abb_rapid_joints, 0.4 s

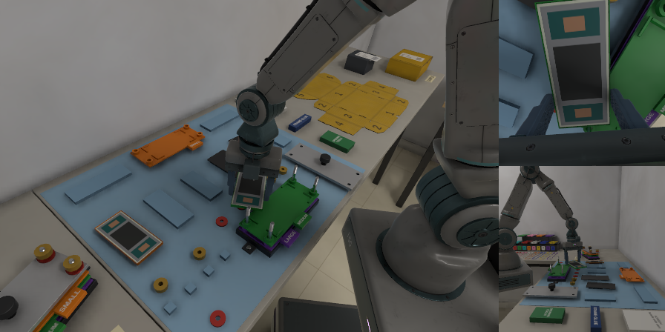R joints 1 18 -22 131 13 32 61, 407 -124 71, 1 0 -100, -100 6 -1, 71. Torso joints 471. Base. Camera 412 360 543, 0 -77 -63, -99 -7 9
MoveAbsJ [0.5,18.4,-21.6,130.7,12.6,32.3,61.4], vmax, fine, tool0;
g_MoveTo 70.7;
Set_torso [470.7];
Set_base [0.0,0.0,0.0];

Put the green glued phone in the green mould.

MoveAbsJ [-9.5,12.2,-29.8,141.3,12.7,28.5,91.6], vmax, fine, tool0;
g_MoveTo 64.7;
